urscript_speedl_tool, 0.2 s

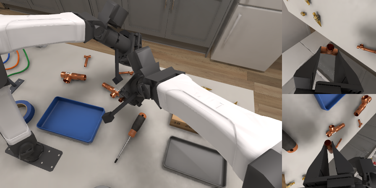R -64 470 291, -37 79 49, -69 -59 42, 14. L -2 455 427, 65 72 24, -75 56 36, 38. Camera 579, 0 84 55, 100 0 0

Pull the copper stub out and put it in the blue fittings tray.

speedl(in_tool([0.151, 0.080, 0.022, -0.05, 0.14, -0.35]), a=5) # right
rq_move(242) # right
speedl(in_tool([-0.072, 0.135, -0.027, -0.15, 0.02, 0.24]), a=5) # left
rq_move(162) # left
